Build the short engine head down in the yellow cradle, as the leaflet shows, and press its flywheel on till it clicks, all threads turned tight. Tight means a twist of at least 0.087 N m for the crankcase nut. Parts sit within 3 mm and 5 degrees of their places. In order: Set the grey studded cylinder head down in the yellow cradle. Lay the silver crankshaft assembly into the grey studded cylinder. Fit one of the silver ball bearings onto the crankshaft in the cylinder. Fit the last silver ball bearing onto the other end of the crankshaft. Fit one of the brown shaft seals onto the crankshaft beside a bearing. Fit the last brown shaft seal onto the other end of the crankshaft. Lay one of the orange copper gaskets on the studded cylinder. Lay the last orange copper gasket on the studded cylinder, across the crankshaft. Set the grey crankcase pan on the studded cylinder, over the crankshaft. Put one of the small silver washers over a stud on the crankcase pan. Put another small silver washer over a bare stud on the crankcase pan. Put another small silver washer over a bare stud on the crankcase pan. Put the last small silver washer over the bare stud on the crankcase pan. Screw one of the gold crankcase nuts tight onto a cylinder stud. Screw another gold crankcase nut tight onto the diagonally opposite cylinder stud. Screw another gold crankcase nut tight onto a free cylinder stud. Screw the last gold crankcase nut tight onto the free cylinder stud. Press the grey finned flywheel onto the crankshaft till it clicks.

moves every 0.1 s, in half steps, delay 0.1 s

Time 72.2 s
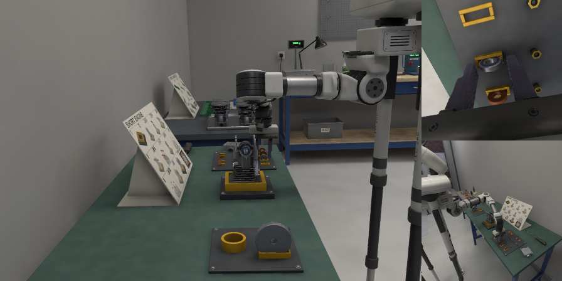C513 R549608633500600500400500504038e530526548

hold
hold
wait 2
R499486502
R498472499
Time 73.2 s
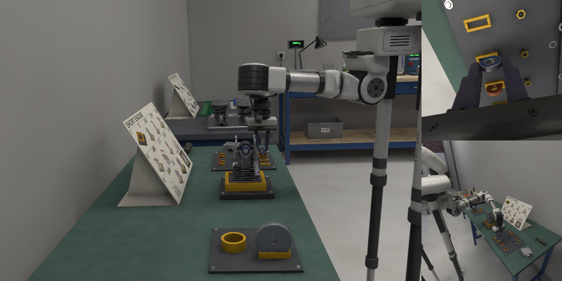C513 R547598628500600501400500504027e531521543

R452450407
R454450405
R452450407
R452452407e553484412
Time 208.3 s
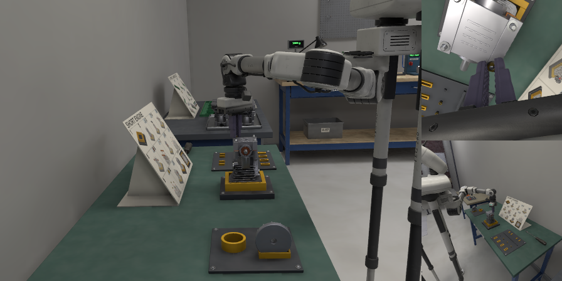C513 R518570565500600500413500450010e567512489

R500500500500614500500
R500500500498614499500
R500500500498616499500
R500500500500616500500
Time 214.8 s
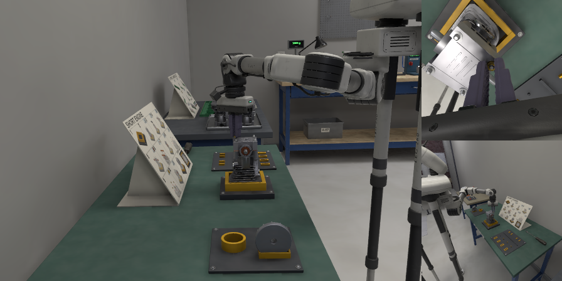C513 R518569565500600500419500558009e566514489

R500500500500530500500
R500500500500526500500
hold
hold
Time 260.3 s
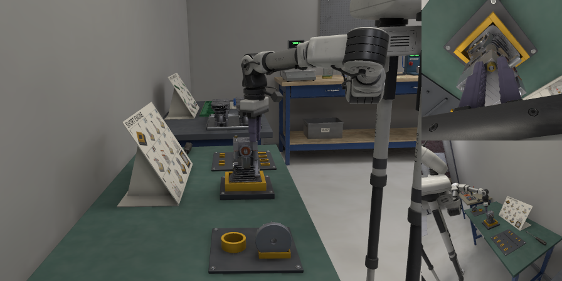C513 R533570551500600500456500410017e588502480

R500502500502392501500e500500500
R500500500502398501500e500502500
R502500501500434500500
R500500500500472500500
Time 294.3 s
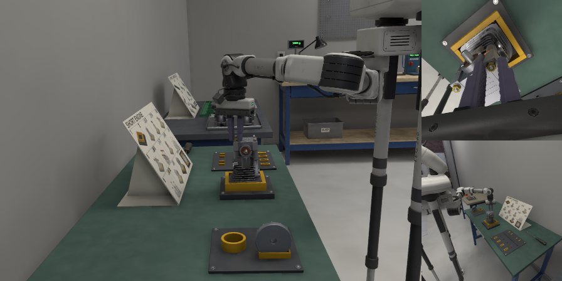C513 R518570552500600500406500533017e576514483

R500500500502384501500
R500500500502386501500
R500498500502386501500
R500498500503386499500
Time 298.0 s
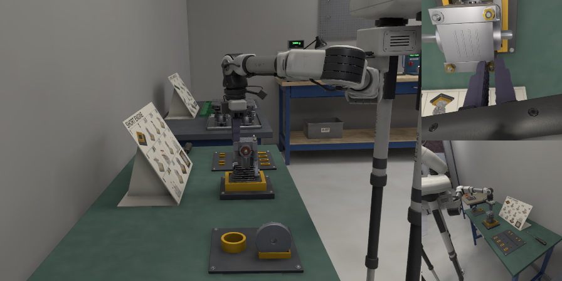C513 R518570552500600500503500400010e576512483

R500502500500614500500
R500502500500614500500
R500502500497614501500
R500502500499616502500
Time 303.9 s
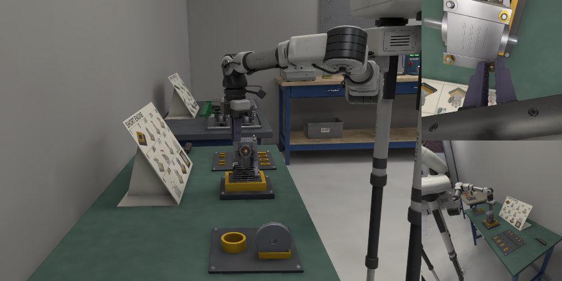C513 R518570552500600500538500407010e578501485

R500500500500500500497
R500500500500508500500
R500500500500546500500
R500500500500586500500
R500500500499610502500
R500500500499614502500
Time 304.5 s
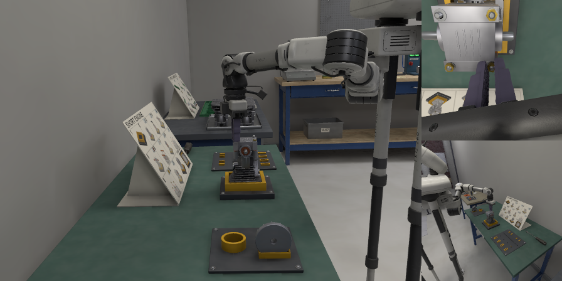C513 R518570552500600500509500400010e578503485

R500500500500616500500e493538493
R500500500498616499500
R500500500498616499500
R499500502500616500500
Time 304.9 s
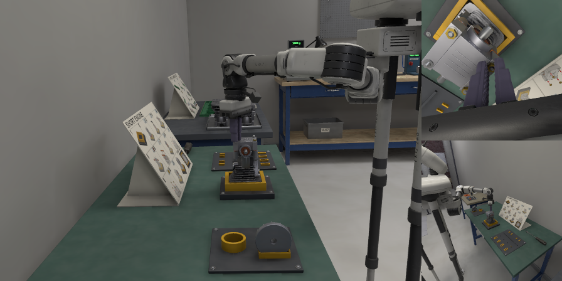C513 R518570552500600500434500425010e577510483

R501500503500616500500
R502500501500616500500
R502500501500616500500
R502500501500614500500
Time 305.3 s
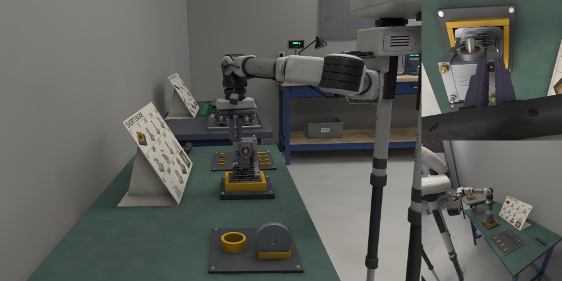C513 R518570552500600500400500496010e576516482

R502500501500614500500
R502500501498616499500
R502500501498616499500
R502500501500616500500
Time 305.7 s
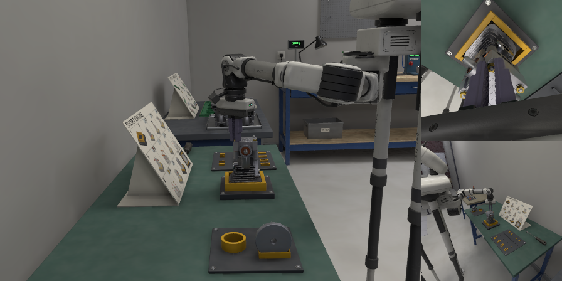C513 R518570552500600500428500569010e575521482

R502500501500616500500
R502500501500608500500
R503500499498570499500
R503500499500530500500
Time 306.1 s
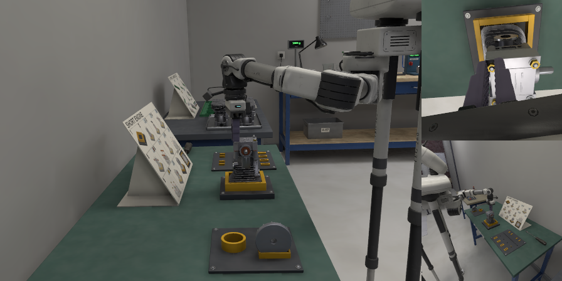C513 R518570552500600501499499600010e574525482

hold
hold
R503500499498516499500
R502500501498532499500e500490500
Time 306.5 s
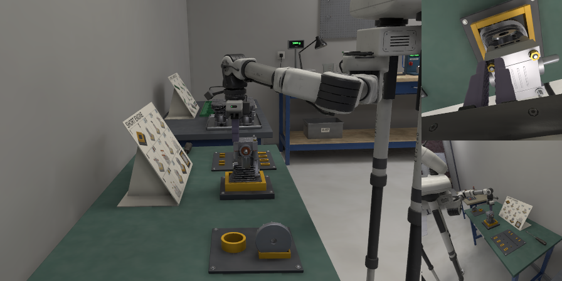C513 R518570552499600501512499599010e574525482

R502500501498542499500e502476501
R503500499500542500500
R503500499500542500500
R503500499500542500500
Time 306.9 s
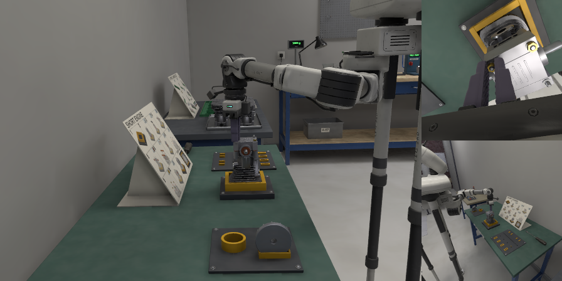C513 R518570552499600501540500592010e574523482

R503500499498544499500
R500500500498540499500
R500500500498526499505
R500500500500512500500
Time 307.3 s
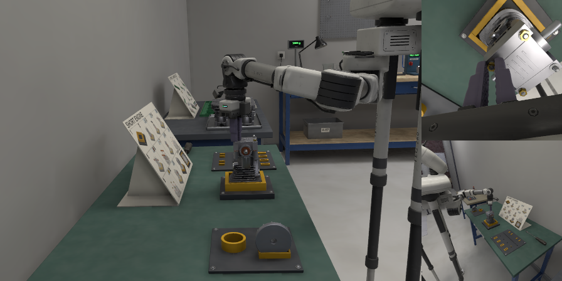C513 R518570552500600500562500579010e574524482

hold
hold
hold
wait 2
R500500500500500500510
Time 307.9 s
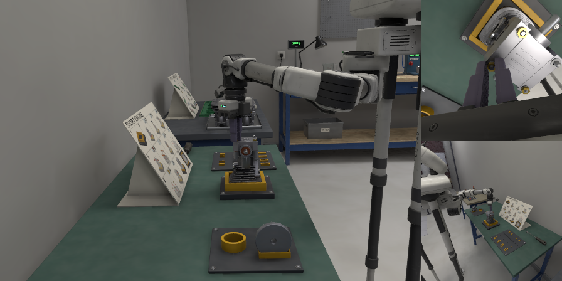C513 R518570552500600500566500575010e574524482

R500500500500500500507
hold
hold
R500492500
R500482500
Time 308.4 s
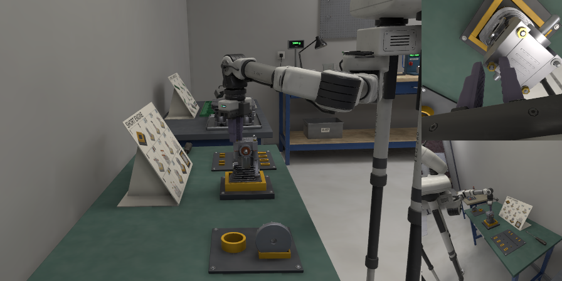C513 R518570552500600500566500575020e574524482

R502468511500494500500
R505456528500486500500
R510464556500476500500
R514490585500462500500
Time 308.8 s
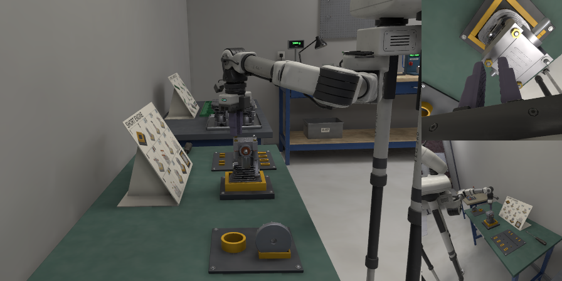C513 R518564554500600500563500578017e572521483

R518516605500454500503
R521528611501450498500
R520534608503450499500
R520536608502452501500
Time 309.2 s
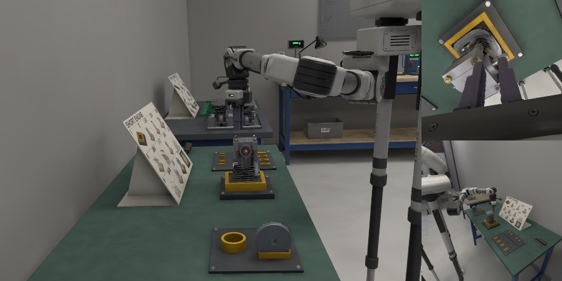C513 R522566576500600500533500594019e557516496

R520540606502452501500
R518540605502452501500
R518540605503452499500
R519540607501452498500
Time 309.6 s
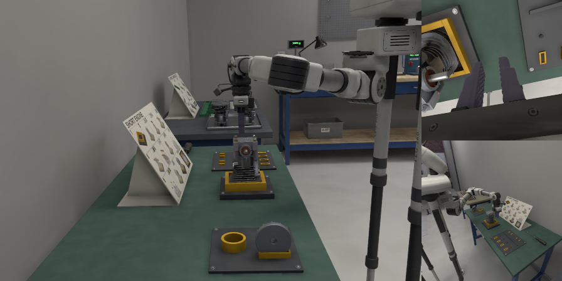C513 R525573595500600500504500600020e548515507

R519540607501452498500
R520540606502452501500
R518540605502452501500
R520540606502452501500
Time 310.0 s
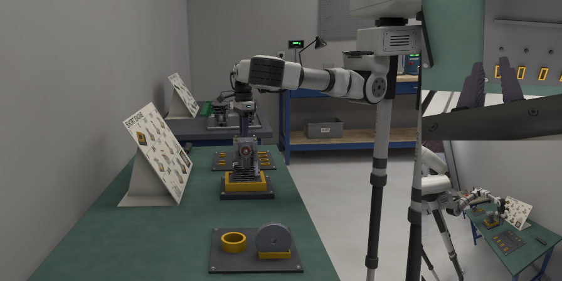C513 R529581616500600500471500596020e537515527

R518540605503452499500
R520540606503452499500
R518540605502452501500
R520540606502452501500
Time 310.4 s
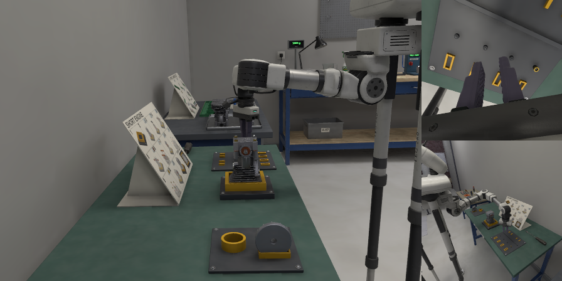C513 R533589638500600500441500580020e530519548

R517544599502454501500
R514548585503462499500
R509548557501474498500
R504538529502486501500
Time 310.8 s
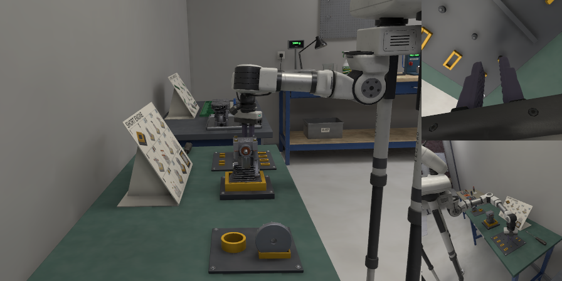C513 R537600659500600500417500556020e530525572

R502526508
hold
hold
R498500499
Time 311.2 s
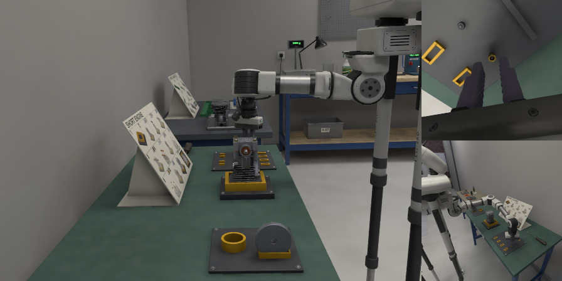C513 R537604661499600500415499553020e530527573

hold
R500502500500500500497
R498512499498500499500
R498524499
R498528499
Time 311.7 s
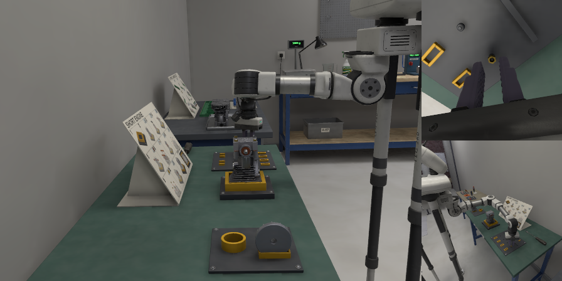C513 R537606661500600500415500553020e530527573

R500522500
R500512500
hold
hold
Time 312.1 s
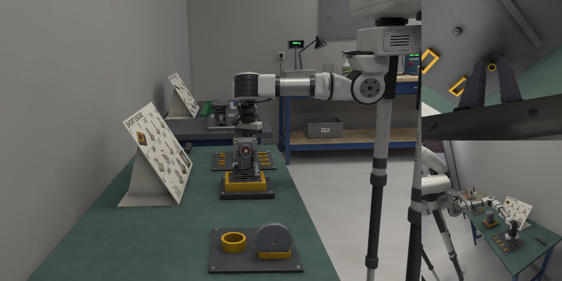C513 R537609661500600500415500553017e530530573

R500500500501502498496
hold
R498500499500500500500
hold
R500500500
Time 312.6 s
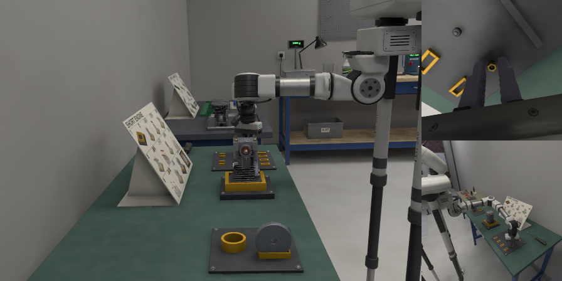C513 R537610661500600500416500554017e530530573

R500500500500500500497
hold
R500500500500500500497
hold
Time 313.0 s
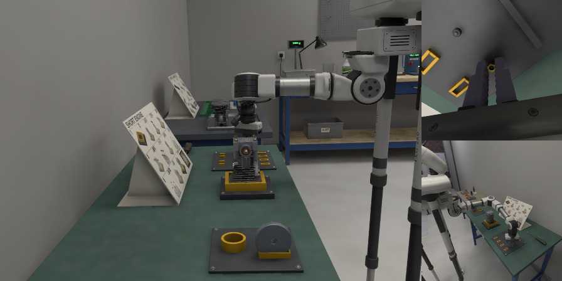C513 R537610661500600500416500554010e530530573

hold
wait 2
R500488500
R499474497500496500500
R499456480500478500500
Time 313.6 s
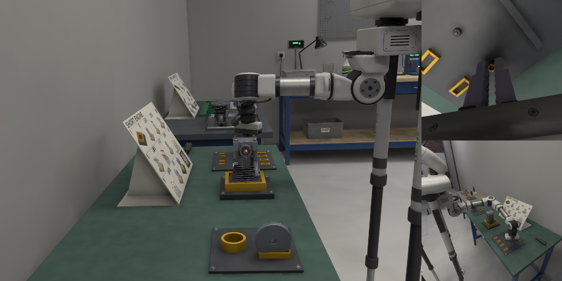C513 R537609661500600500416500554010e530530573

R498446460500456500500
R496448439500434500500
R496456425501418498500
R496464417501410498500
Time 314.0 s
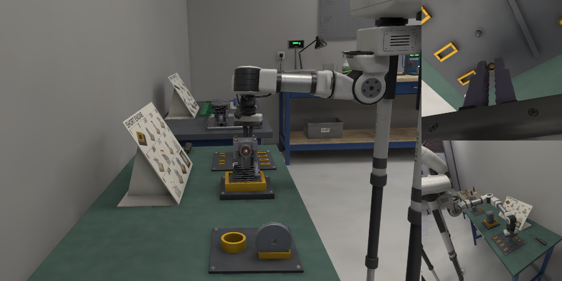C513 R536599654500600500404500529010e529523565

R497464416498408499500
R496462417498408499500
R496462417498408499500
R496464415500408500500
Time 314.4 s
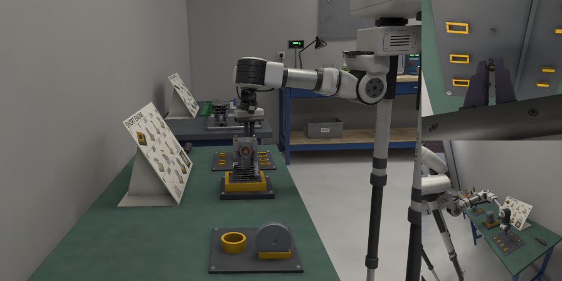C513 R536591637500600500406500466010e531516548

R496462417500408500500
R496462417501408498500
R496462417499410497500
R497464416498410499500
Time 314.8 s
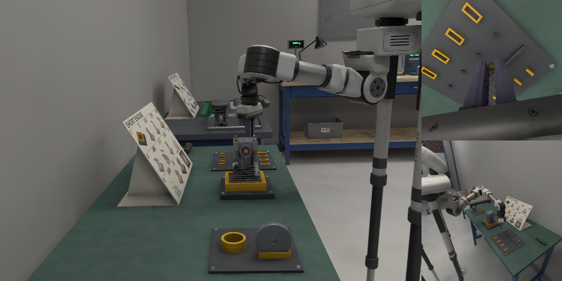C513 R535584620500600501445501416010e537508531

R497464416498408499500e543490420
R496462417500408500500e547500418
R496462417500408500500e552496421
R496462417498410499500e554498425
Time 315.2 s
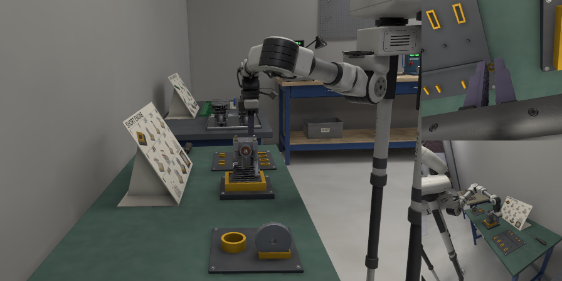C513 R534575601500600501514501401010e549503510

R496462417498410499500e558498426
R496464417500408500500e567486434
R496464417500408500500e566498436
R496464417500408500500e567498442
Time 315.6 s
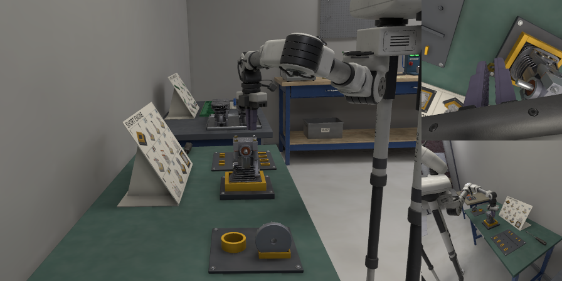C513 R534567584500600500571500430010e562502496

R496464417499410497500e569490448
R497474423498418499500
R498488436498430499500
R497508459500454500500
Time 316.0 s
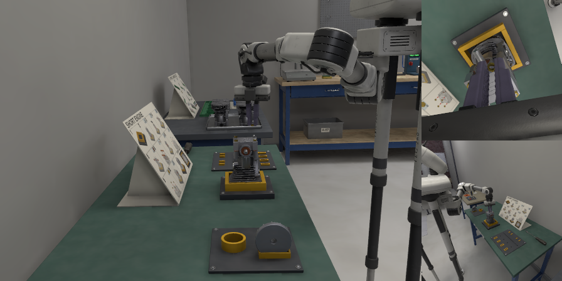C513 R533561568500600500598500482010e576499488

R498520482
R501518496500496500500
hold
hold
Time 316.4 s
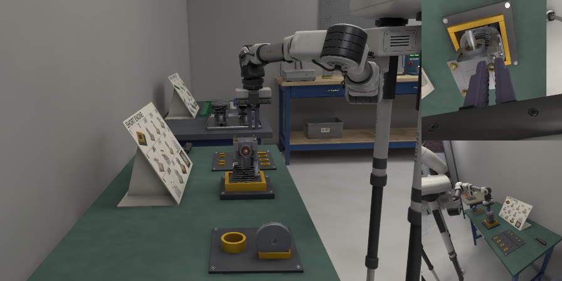C513 R533564564500600500600500497010e578500486

hold
R500502500500496500500
R500506500500492500500
R500510500500484500500
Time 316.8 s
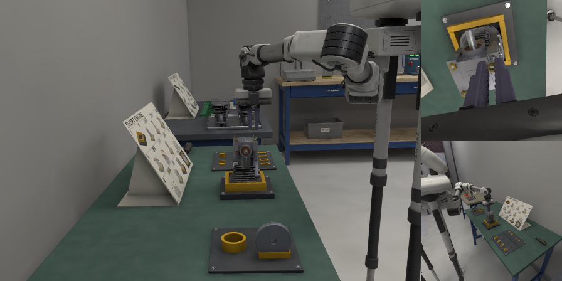C513 R533564564500600500600500499010e578499486

R500514500500478500500
R503514499500478500500
R503512499500482500500
R501510498500488500500
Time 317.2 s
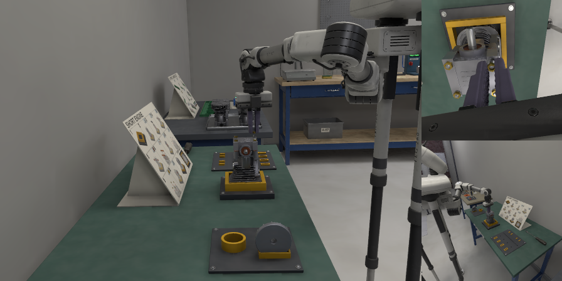C513 R533567564500600500599500512010e578499487

R500510500500494500500
R500510500
R500510500
hold
